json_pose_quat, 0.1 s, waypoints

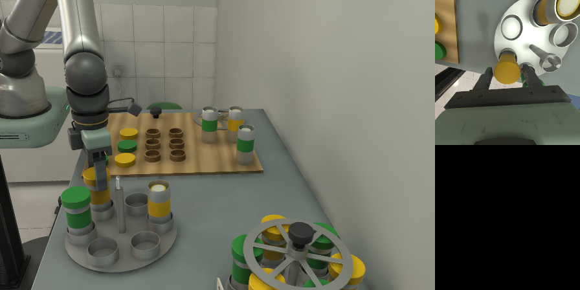R 328 -461 957, 0 0 -100, 36 -93 0, 67. Base. Camera 469 -1188 1414, 14 87 -47, 99 -13 5
{"arm": {"position": [0.328, -0.461, 0.957], "rotation": [0.000, 0.983, 0.181, -0.002], "gripper": 0.067}, "base": [0.000, 0.000, 0.000]}

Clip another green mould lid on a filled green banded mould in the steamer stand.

{"arm": {"position": [0.328, -0.459, 0.973], "rotation": [0.001, 0.984, 0.179, 0.000]}, "base": [0.000, -0.001, 0.000]}
